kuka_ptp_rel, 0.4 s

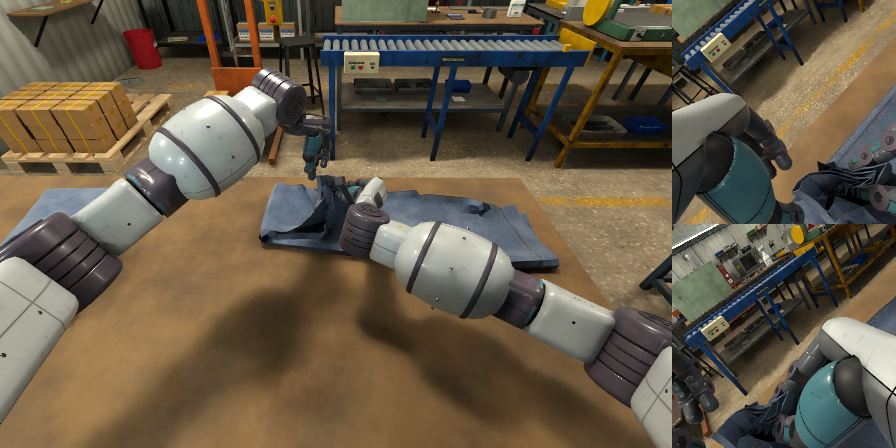R joints 77 30 -68 97 -10 -68 149, 895 -28 84, 72 51 -46, 58 -81 1, 5, tips 16 40 153, 31 62 155, 11 68 157. L joints 93 23 -57 74 48 -70 22, 939 50 127, -1 0 -100, -94 34 1, 40, tips 21 -28 153, 30 -88 154, 6 -88 155. Torso joints 433. Base. Head 0 43. Camera 221 0 592, 73 0 -68, 0 -100 0

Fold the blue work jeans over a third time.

R: GRIP(0.0)
L: PTP_REL {A1 -0.43, A2 -1.27, A3 -0.32, A4 -1.74, A5 -0.79, A6 1.41, A7 -0.41}
L: GRIP(40.0)
